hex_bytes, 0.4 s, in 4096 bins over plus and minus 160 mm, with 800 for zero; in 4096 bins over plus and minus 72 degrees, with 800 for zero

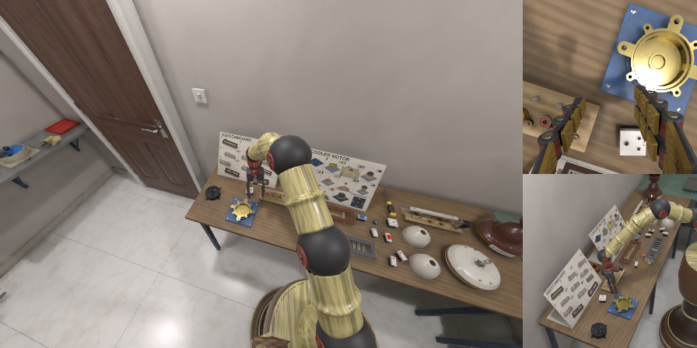R -29 856 563, 1 98 -19, -100 -1 -8, 63. Base. Camera 958, 0 77 64, 100 0 0

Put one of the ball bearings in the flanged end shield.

6CD5FC7AB86C7684D8C23800800800
